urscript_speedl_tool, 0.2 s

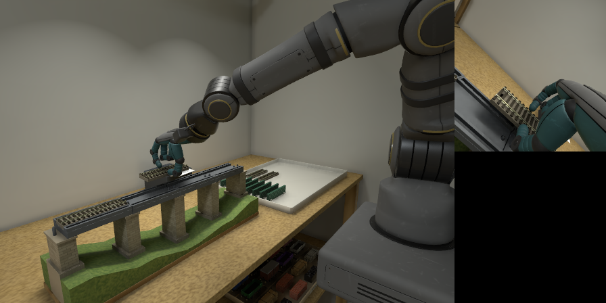R -137 176 573, -22 97 11, -74 -24 62, 16, tips 15 19 91, 15 57 92, 5 38 53. Base. Camera 1181, 0 23 97, 100 1 0

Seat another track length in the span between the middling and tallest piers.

speedl(in_tool([0.127, -0.035, 0.030, -0.01, 0.02, 0.02]), a=5)
rq_move(254)
set_thumb([0.000, 0.000, 0.000])
set_index([0.000, 0.000, 0.000])
set_middle([0.000, 0.000, 0.000])
set_base([0.000, 0.000, 0.00])
